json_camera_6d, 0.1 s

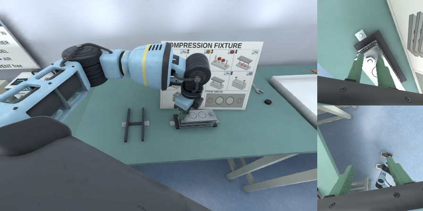R 433 218 212, 1 64 77, 8 77 -64, 68. L 107 35 496, 0 65 76, 66 -57 48, 27. Base. Head 25 50. Camera 473, 0 -65 -76
{"right": {"position": [0.433, 0.218, 0.212], "rotation": [0.997, -0.065, 0.045, 0.078, 0.765, -0.639], "gripper": 0.068}, "left": {"position": [0.107, 0.035, 0.496], "rotation": [-0.750, -0.504, 0.429, 0.662, -0.574, 0.482], "gripper": 0.027}, "base": [0.000, 0.000, 0.000], "head": [0.432, 0.869]}

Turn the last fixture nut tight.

{"right": {"position": [0.433, 0.217, 0.211], "rotation": [0.997, -0.065, 0.045, 0.078, 0.765, -0.639], "gripper": 0.068}, "left": {"position": [0.107, 0.035, 0.496], "rotation": [-0.751, -0.503, 0.428, 0.660, -0.575, 0.483], "gripper": 0.000}, "base": [0.000, 0.000, 0.000], "head": [0.430, 0.869]}
